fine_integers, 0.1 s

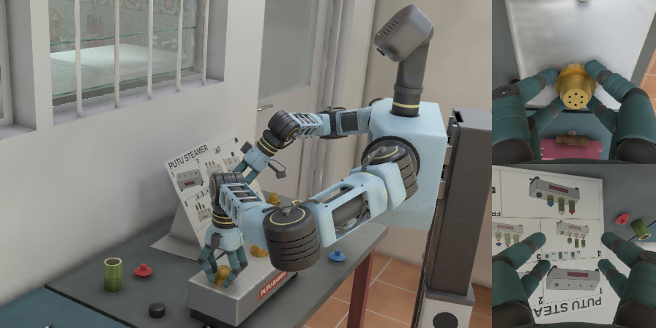R 473 -121 204, 54 13 -83, -1 99 16, 61, tips 19 -39 131, 19 38 131, -19 38 131, -19 -38 131. L 411 213 116, 0 -1 -100, -97 24 0, 28, tips 28 19 129, 19 -26 131, -19 -15 130, -19 21 130. Base. Camera 119 1395 826, 20 -92 -33, -97 -23 7
47254,-12092,20418,517,25684,2023,6058,1852,-3883,13122,1857,3796,13081,-1857,3809,13144,-1857,-3776,13084,41126,21291,11605,19323,-24709,68,2811,2793,1872,12911,1857,-2559,13093,-1857,-1493,12963,-1857,2145,13025,0,0,0

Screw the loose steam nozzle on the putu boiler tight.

46328,-19330,19737,-941,26467,1436,6273,1851,-3987,13116,1857,3943,13075,-1857,3969,13136,-1857,-3928,13078,40826,20896,13033,18720,-25194,36,4229,2393,2972,13011,1857,-3359,13093,-1857,-2893,12963,-1857,2945,13025,0,0,0
